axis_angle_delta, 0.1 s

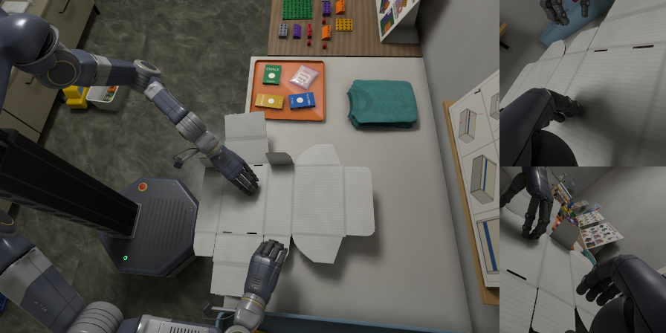R 636 -175 86, 32 45 -84, 4 87 49, 44, tips 15 17 124, 21 77 126, 4 77 125, -12 78 122, -28 80 109. L 515 61 17, 27 -4 -96, -71 66 -23, 96, tips 15 13 123, 21 -105 125, 4 -107 125, -12 -107 122, -28 -102 104. Base. Camera 654 -251 901, -11 38 -92, 99 9 -8

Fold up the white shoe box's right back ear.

right position: 1.1 0.5 -3.5; rotation: -0.16 0.99 -0.01 0.1; gripper: 4.4; thumb: 0.0 0.0 0.0; index: 0.0 0.0 -0.1; middle: 0.0 0.0 0.0; ring: 0.0 0.1 0.0
left position: 0.3 0.0 -1.3; rotation: -0.95 0.06 0.30 0.7; gripper: 8.9; thumb: 0.5 -1.8 0.5; index: 0.0 -0.1 0.0; middle: 0.0 0.0 0.1; ring: 0.0 0.0 0.0; little: -0.1 -0.2 -0.2
base: 0.0 0.0 0.0
